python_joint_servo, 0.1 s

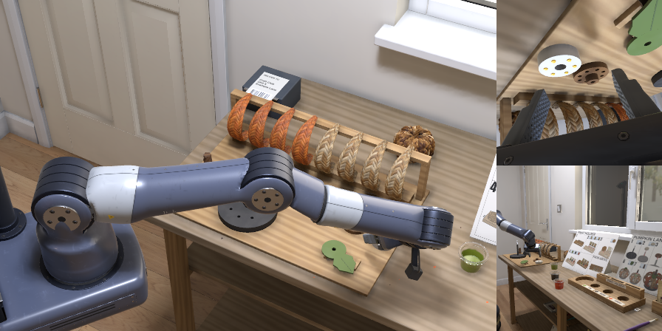R joints 25 89 18 38 92 62, 679 -133 816, 2 68 -74, -100 4 1, 70. Torso joints 521. Base. Camera -55 -1100 2115, 29 67 -68, 91 -41 -2
arm.servo_j([0.433, 1.562, 0.308, 0.670, 1.608, 1.087])
arm.gripper.move(0.070)
torso.move(0.521)
base.move(0.000, 0.000, 0.000)

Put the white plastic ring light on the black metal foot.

arm.servo_j([0.463, 1.618, 0.233, 0.743, 1.577, 1.159])
base.move(0.000, 0.000, 0.001)
